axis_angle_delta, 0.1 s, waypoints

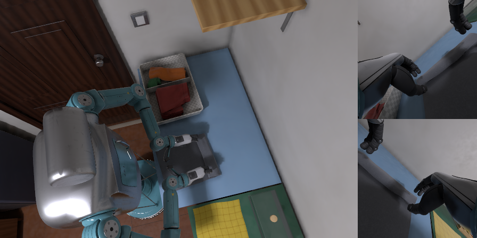R 457 -119 867, 42 0 -91, 91 0 42, 38, tips 15 20 124, 21 73 126, 4 73 125. L 454 59 866, 42 1 -91, -91 0 -42, 38, tips 15 -20 124, 21 -73 125, 4 -73 125. Base. Camera 363 -256 2044, 5 37 -93, 95 -32 -7

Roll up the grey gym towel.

right position: 0.7 0.0 0.1; rotation: 0.00 1.00 0.00 8.0; gripper: 3.8; thumb: 0.0 0.0 0.0
left position: 0.7 0.0 0.1; rotation: 0.00 1.00 0.00 8.0; thumb: 0.0 0.0 0.0
base: -0.1 0.0 0.0
